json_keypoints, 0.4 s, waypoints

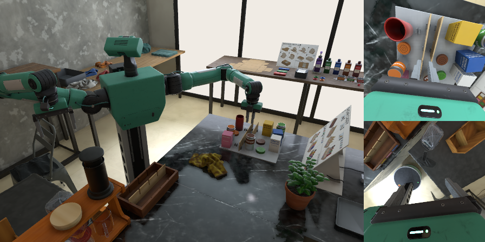R 384 -428 356, 0 0 -100, 0 -100 0, 110. L 436 564 126, 0 -1 -100, 86 52 0, 18. Base. Camera 1383 -400 863, -77 41 -49, 49 87 -3
{"right": {"points": [384.1, -427.8, 475.6, 383.9, -362.6, 355.7, 383.9, -492.6, 355.5]}, "left": {"points": [435.3, 564.8, 246.4, 451.9, 573.6, 126.4, 419.3, 553.9, 126.5]}, "base": [0.0, 0.0, 0.000]}

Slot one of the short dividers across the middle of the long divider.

{"right": {"points": [383.9, -427.3, 475.8, 383.7, -362.2, 355.8, 383.7, -492.2, 355.8]}, "left": {"points": [425.3, 634.9, 247.0, 441.8, 643.8, 127.0, 409.2, 624.0, 127.1]}, "base": [0.0, -0.1, 0.000]}
